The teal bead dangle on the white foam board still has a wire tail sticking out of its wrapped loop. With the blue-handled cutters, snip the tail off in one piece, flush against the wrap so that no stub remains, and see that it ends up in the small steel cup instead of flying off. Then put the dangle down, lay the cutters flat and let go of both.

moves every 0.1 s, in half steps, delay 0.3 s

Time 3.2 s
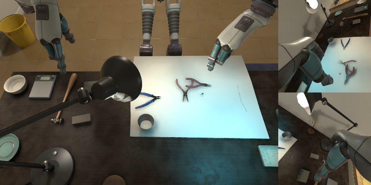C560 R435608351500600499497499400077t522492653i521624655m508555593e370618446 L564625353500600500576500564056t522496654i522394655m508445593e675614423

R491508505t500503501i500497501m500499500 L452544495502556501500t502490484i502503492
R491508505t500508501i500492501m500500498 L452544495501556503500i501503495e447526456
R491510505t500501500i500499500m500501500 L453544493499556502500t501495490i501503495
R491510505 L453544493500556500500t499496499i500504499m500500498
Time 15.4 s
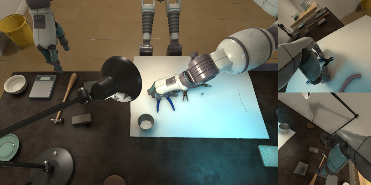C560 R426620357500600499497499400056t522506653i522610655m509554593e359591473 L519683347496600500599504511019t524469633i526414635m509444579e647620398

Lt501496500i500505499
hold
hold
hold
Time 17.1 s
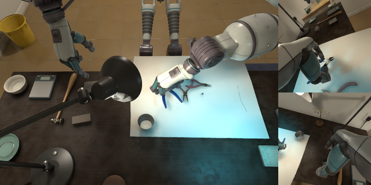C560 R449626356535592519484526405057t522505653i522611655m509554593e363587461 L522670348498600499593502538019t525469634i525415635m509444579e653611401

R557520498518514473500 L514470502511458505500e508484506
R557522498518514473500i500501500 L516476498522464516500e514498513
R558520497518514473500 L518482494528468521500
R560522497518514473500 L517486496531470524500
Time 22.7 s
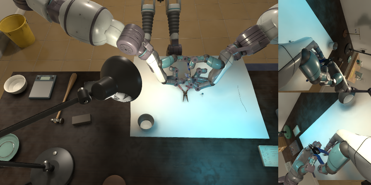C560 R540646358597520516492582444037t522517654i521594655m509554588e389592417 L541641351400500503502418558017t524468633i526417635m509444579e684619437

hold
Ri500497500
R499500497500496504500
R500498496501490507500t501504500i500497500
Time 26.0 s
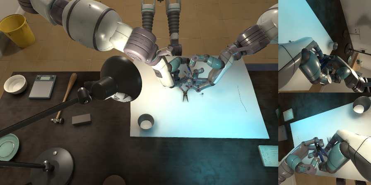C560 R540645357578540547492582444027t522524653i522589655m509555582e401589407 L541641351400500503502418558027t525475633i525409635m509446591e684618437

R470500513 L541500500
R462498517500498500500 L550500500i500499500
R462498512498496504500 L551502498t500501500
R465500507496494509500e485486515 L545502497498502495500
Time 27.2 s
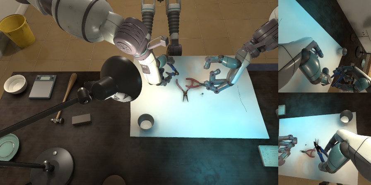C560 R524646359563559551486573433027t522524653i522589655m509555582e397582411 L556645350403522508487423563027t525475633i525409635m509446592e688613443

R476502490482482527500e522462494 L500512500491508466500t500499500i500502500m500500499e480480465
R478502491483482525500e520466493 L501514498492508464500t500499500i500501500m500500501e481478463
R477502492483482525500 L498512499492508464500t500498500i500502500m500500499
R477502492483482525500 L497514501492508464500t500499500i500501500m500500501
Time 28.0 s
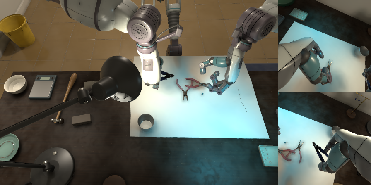C560 R512649354521588542484546413027t522524653i522589655m509555582e404569409 L558652350429569512460447575023t524472633i525412635m509445592e680606429

R476506494483482525500 L496516500492508464500t500499500i500500501m500500502e464480456
R476504494483482525500 L496516500492508464500t500499500i500501500e461484455
R477504492483482525500e511494496 L497518503492508464500t500498499i500503499m500500498e462486457
R478506495485482526500e506512492 L497518503491508466500t500498500i500501500m500500501e459486459
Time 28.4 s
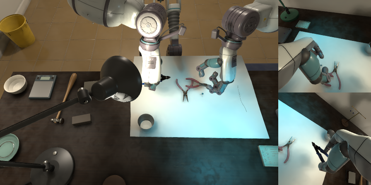C560 R505650352495595530490529405027t522524653i522589655m509555582e408564408 L559657350453588509452466581021t524471633i525414635m508446592e674603421

R479508493483482525500e505506493 L497518501491508466500i500502500m500500499
R476508494483482525500e511494496 L499520502493506466500t500500501m500500502
R476506494482482527500e511492496 L509528499499502476500t500497500i501503500
R478508495483482525500e504504495 L520534498507498488500t500499500i500501500m500500501
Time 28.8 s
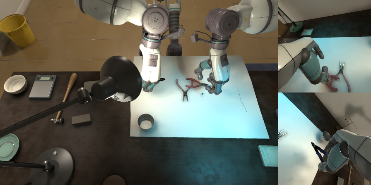C560 R499651350474595516499516401027t522524653i522589655m509555582e410563407 L560661350478597505451485586018t524469632i526416635m508446591e666600412

R483506495487486520500e502506496 L528534497512494498500t500497499i500503499m500500497
R488504497492490514500e501502498 L526528496512492503500t500498500i500502500m501500500
R494502499 L514516497t500496500i501504500m500500501
L504504500502498501500i500503501m500500502
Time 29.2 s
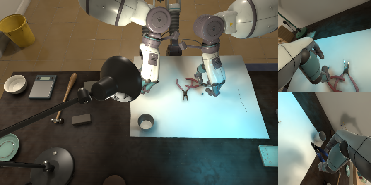C560 R493652347455589498510503401027t522524653i522588655m509555582e411562406 L563667349496600505450494587015t524467633i526418635m508446593e661600407

Lt500497500
R500500500 Lt500500499i500501500m500500499
Lt500501500m500500501
L498510499t500502500m500500501
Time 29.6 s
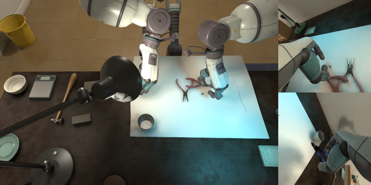C560 R491653347450586493515500401027t522524653i522588655m509555582e411563406 L566670349494599510447488584010t524464633i526421635m509446593e662601408

L497520501t500499500i500502499m500500499
L497532503t500499500i499500500m500500499
L498538504i500501500
L498534504t500499501i500499501m500500501
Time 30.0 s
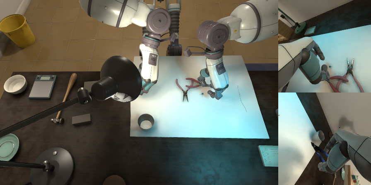C560 R491653347450586493515500401027t522524653i522588655m509555582e411563406 L566671349494599510447488584009t524463633i526422635m509446593e662602408

L499522502i500499500
L499512502
hold
hold
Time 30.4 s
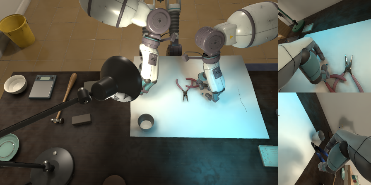C560 R491653347450586493515500401027t522524653i522588655m509555582e411563406 L565678350494599510447488584008t525463633i526423635m509446592e661606407

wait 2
L500502500
L500506500
L500508500
L500508500
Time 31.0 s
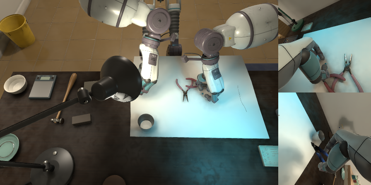C560 R491653347450586493515500401027t522524653i522588655m509555582e411563406 L565680350494599510447488584008t525462634i526422635m509446593e661607407

L500508500
L500508500
L500508500e500500500
L500500500
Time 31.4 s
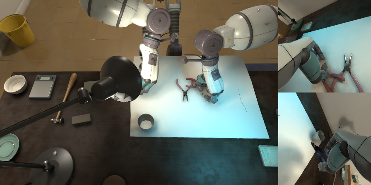C560 R491653347450586493515500401027t522524653i522588655m509555582e411563406 L565682350494599510447488584008t525462634i526422635m509446593e661607407

hold
hold
hold
hold
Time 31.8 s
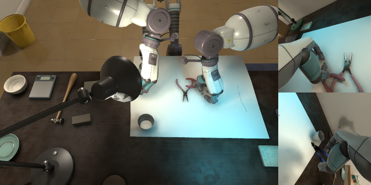C560 R491653347450586493515500401027t522524653i522588655m509555582e411563406 L565682350494599510447489584008t525462634i526422635m509446593e661607407

Li500500501
Lt500499500
Lt500498499i500501500m500500499
L500502500t500497499i500503499m500500496
Lt500496499
Lt500497499m500500496
Li500502499m500500496
Lt500498499m500500496
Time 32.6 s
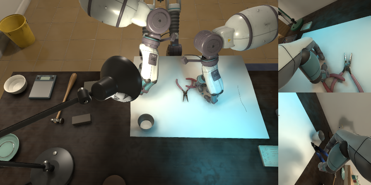C560 R491653347450586493515500401027t522524653i522588655m509555582e411563406 L565682350494599510447489584006t525461633i526423635m509446592e661607407

L500502500m500500496
Lt500499500i500501500m500500496
L500502500t500500502i500500502m500500508
Lt500501501i500499501m500500509
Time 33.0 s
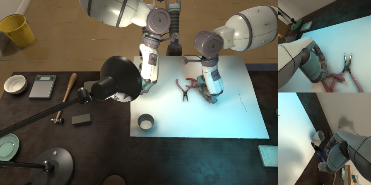C560 R491653347450586493515500401027t522524653i522588655m509555582e411563406 L565682350494599510447488584001t525457632i527426634m509446586e661607407

Lt500498500i500501500m500500506
Lt500497499i500502500m500500496
Lm500500496
Li500502500m500500496
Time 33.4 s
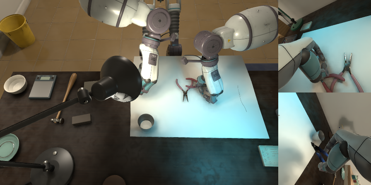C560 R491653347450586493515500401027t522524653i522588655m509555582e411563406 L565682350494599510447489584000t525457633i527427634m509446591e661608407

Lt500498500m500500496
Lt500499500
Lt500498500i500501500m500500496
Li500502500m500500497
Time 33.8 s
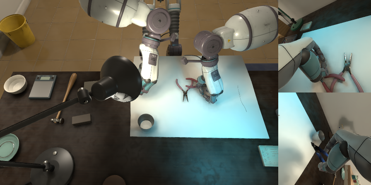C560 R491653347450586493515500401027t522524653i522588655m509555582e411563406 L565683350494599510447489584000t525454632i527429634m509446588e661608407

Lm500499497
hold
Lt499498499
Li500502500
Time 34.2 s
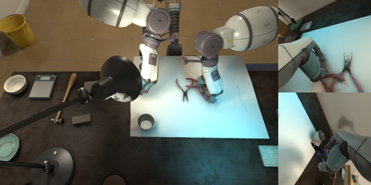C560 R491653347450586493515500401027t522524653i522588655m509555582e411563406 L565683350494599510447489584000t525453632i527430634m509446583e661608407

hold
Lt500498500
L500504500
Lt501498499
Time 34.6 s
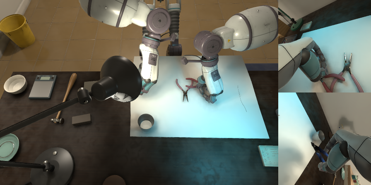C560 R491653347450586493515500401027t522524653i522588655m509555582e411563406 L565683350494599510447489584000t524453632i527430634m509445581e661608407

Lt501497499
hold
hold
R503502497 L499496502
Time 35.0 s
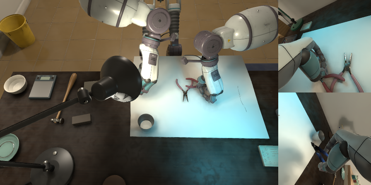C560 R491653347450586493515500401027t522524653i522588655m509555582e411563406 L565683350494599510447489584000t524453633i527430635m509445581e661608407

R508502492 L499486502
R509502489 L501476498
R512504488t500504500i501494499 L499468497502500501500i500503498
R513504486 L495466496504496506500
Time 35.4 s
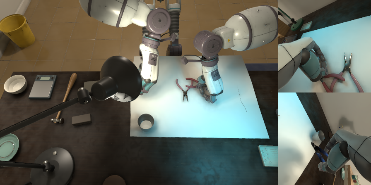C560 R492653347450586493515500401027t522524653i522588655m509555582e411563406 L565682350494599510447489584000t524452633i527430635m509445581e661608407

R513504486 L494470493509490510500
R513504486 L492474488515484515500
R514504487 L487476486520480519500e497496497
R514504487 L485476485519478521500e497494497
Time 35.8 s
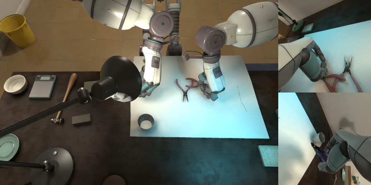C560 R494654344450586493514501401028t522524653i522588655m509555582e414563404 L565676349492599511446486583000t525452633i527430635m509445581e661605408

R513504486 L485474485518478523500e495498496
R513504486 L484476487518478523500e497504497
R513504486 L485476485518478523500e500506500
R513504486 L487478486521478522500e498506499
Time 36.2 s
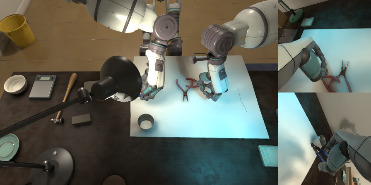C560 R497655341450586493515501401028t522523653i522588655m509555582e417564402 L561670347476595521438469572000t525452633i527430635m509445581e661604407

R513504486 L487480486521480522500e500506500
R512504488 L488484488518480523500
R513504486 L489490489518480523500
R514504487 L492496492520480524500
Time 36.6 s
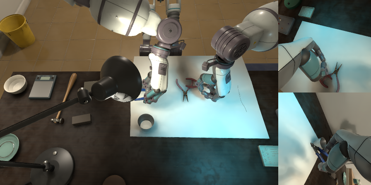C560 R500656338450586493514501401028t522523653i522588655m509555582e421565400 L557665344456585528435448555000t525452633i527430635m509445581e660605407

R514504487 L494500493523482523500
R513504486499500502500 L492498492520482524500
R513506486 L492500492520482524500
R513504486 L494500493520482524500
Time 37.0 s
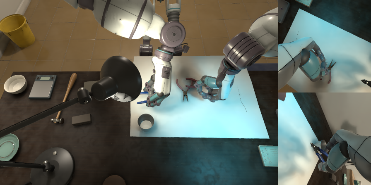C560 R503657335450586493514501401028t522523653i522588655m509555582e424566398 L554662342438571532439430536000t525452633i527430635m509445581e661609407

R513504486 L494500493520480524500
R514504488 L492500494522480525500
R519504491 L492500494522482525500
R526502496 L492500494520482524500
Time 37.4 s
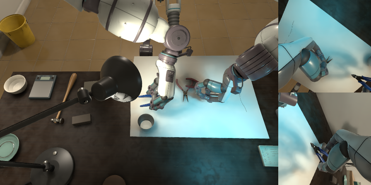C560 R505658332449586493514501401028t522523653i522588655m509555582e427567395 L552661341424556533447417519000t525452633i527430635m509445581e662614409

R531500498 L492500494520482524500e508520512
R536500502 L491500496520482524500
R539500506 L491502496520480524500
R539500506 L491502496520480524500
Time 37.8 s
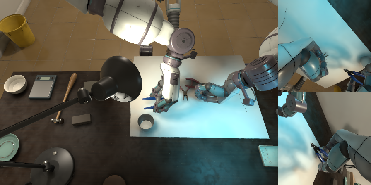C560 R510659330449586493514501401028t522523653i522588655m509555582e432568393 L549660339410534527464407496000t525452633i527430635m509445581e663620411

R539498506 L491500496521482522500
R531500504 L493500497516486518500
R522500505 L496500498512490514500
R510498502 L498500499t500498499
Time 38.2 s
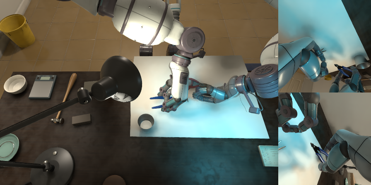C560 R518659330449586493514501401028t522523653i522588655m509555582e438568391 L547659338402513517483404477000t525452633i527430635m509445581e664625414

Lt500499500i500502500m500500501
Lm500500502
Li500502499m500501503
hold
